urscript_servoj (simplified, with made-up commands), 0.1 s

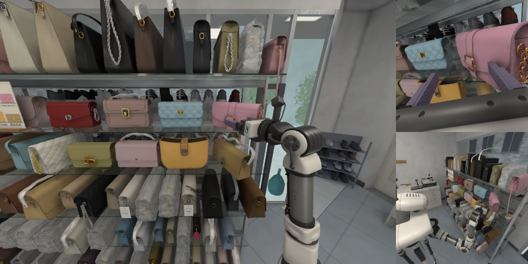R joints 49 68 -12 111 -113 79 3, 759 -157 1390, 93 38 1, 38 -93 -1, 96. Torso joints 661. Base. Head 0 17. Camera 263 0 1499, 96 0 -29, 0 -100 0
servoj([0.8561, 1.1794, -0.2046, 1.9365, -1.9781, 1.3769, 0.0515])
rq_move(31)
set_torso([0.661])
set_base([0.000, 0.000, 0.0000])
set_head([-0.0005, 0.2992])

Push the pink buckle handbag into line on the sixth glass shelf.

servoj([0.8570, 1.1914, -0.2014, 1.8463, -1.9579, 1.3477, -0.0238])
set_base([0.000, 0.000, 0.0001])
